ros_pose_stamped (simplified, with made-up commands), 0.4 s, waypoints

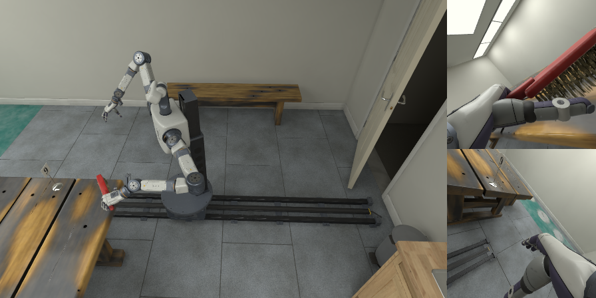R 372 -458 171, 0 0 -100, 100 0 0, 96, tips 15 -12 123, 21 106 124, 4 106 125, -13 107 122, -28 104 102. L 562 413 231, 51 -1 -86, -86 2 -51, 28, tips 113 7 64, 18 -35 72, 4 -36 68, -7 -33 64, -20 -31 62. Base. Camera 353 1462 1523, -31 -64 -71, -89 45 -1
right_pose: {position: {x: 0.3725, y: -0.4585, z: 0.1711}, orientation: {x: 0.707, y: 0.707, z: -0.001, w: 0.000}}
right_gripper: {position: 0.0960}
right_thumb: {thumb_x: 0.0149, thumb_y: -0.0120, thumb_z: 0.1231}
right_index: {index_x: 0.0211, index_y: 0.1057, index_z: 0.1242}
right_middle: {middle_x: 0.0039, middle_y: 0.1063, middle_z: 0.1253}
right_ring: {ring_x: -0.0126, ring_y: 0.1067, ring_z: 0.1216}
right_little: {little_x: -0.0281, little_y: 0.1044, little_z: 0.1022}
left_pose: {position: {x: 0.5618, y: 0.4130, z: 0.2309}, orientation: {x: -0.673, y: 0.691, z: -0.187, w: 0.188}}
left_gripper: {position: 0.0276}
left_thumb: {thumb_x: 0.1130, thumb_y: 0.0069, thumb_z: 0.0641}
left_index: {index_x: 0.0183, index_y: -0.0351, index_z: 0.0718}
left_middle: {middle_x: 0.0037, middle_y: -0.0363, middle_z: 0.0680}
left_ring: {ring_x: -0.0069, ring_y: -0.0333, ring_z: 0.0640}
left_little: {little_x: -0.0198, little_y: -0.0314, little_z: 0.0615}
base: {forward: 0.0000, left: 0.0000, turn_left: 0.000}

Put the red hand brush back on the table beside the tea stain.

right_pose: {position: {x: 0.3722, y: -0.4588, z: 0.1710}, orientation: {x: 0.707, y: 0.707, z: 0.000, w: 0.000}}
left_pose: {position: {x: 0.6350, y: 0.3471, z: 0.1912}, orientation: {x: -0.628, y: 0.727, z: -0.212, w: 0.177}}
left_gripper: {position: 0.0271}
left_thumb: {thumb_x: 0.1128, thumb_y: 0.0066, thumb_z: 0.0645}
left_index: {index_x: 0.0182, index_y: -0.0351, index_z: 0.0717}
left_middle: {middle_x: 0.0043, middle_y: -0.0354, middle_z: 0.0678}
left_ring: {ring_x: -0.0070, ring_y: -0.0342, ring_z: 0.0617}
left_little: {little_x: -0.0196, little_y: -0.0322, little_z: 0.0591}
base: {forward: -0.0001, left: 0.0001, turn_left: 0.000}
